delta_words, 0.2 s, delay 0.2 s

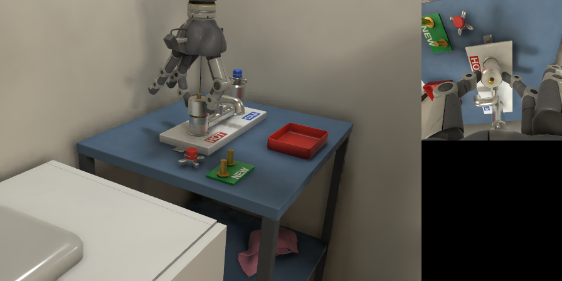R -15 273 888, 0 100 0, -75 0 66, 40, tips 0 -33 176, 30 116 164, 0 30 178, -30 120 161. Base. Camera 369, 2 38 92, 100 -4 0

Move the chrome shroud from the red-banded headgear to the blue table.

R up 53 close 15t500511497i500493505m500483495r500487509 B500500500
